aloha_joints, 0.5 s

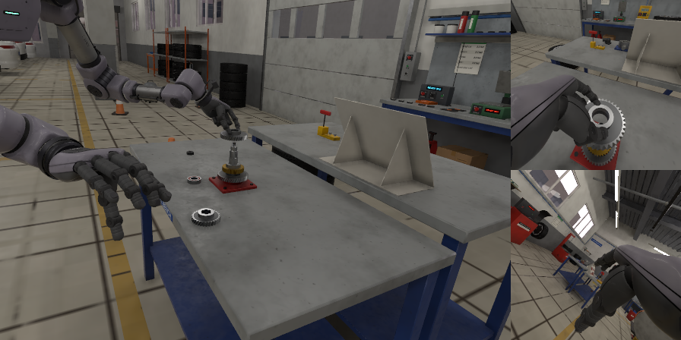R joints -8 2 120 145 36 -149, 536 -240 259, 66 -28 -70, 68 -19 71, 96, tips 15 -12 123, 26 105 124, 5 106 125, -16 106 122, -40 102 103. L joints -12 39 107 0 -65 113, 467 519 211, 55 -16 -82, -17 -98 7, 26, tips 15 -19 124, 23 -75 125, 5 -45 63, -12 -43 56, -28 -40 51. Torso joints 593. Base. Camera 767 -606 484, -17 92 -34, 98 20 7
[-0.209, 0.681, 1.868, -0.004, -1.126, 1.964, 0.27, 0.015, -0.019, 0.124, 0.023, -0.075, 0.125, 0.005, -0.045, 0.063, -0.012, -0.043, 0.056, -0.028, -0.040, 0.051, -0.140, 0.029, 2.092, 2.531, 0.628, -2.607, 1.00, 0.015, -0.012, 0.123, 0.026, 0.105, 0.124, 0.005, 0.106, 0.125, -0.016, 0.106, 0.122, -0.040, 0.102, 0.103, 0.593, 0.000, 0.000, 0.000]

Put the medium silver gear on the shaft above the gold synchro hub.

[-0.196, 0.651, 1.848, -0.025, -1.113, 1.950, 0.11, 0.022, -0.053, 0.113, 0.020, -0.041, 0.113, 0.005, -0.045, 0.063, -0.012, -0.042, 0.056, -0.028, -0.040, 0.051, -0.138, 0.029, 2.090, 2.533, 0.626, -2.607, 1.00, 0.015, -0.012, 0.123, 0.026, 0.105, 0.124, 0.005, 0.106, 0.125, -0.016, 0.106, 0.122, -0.040, 0.102, 0.103, 0.594, 0.000, 0.000, 0.000]
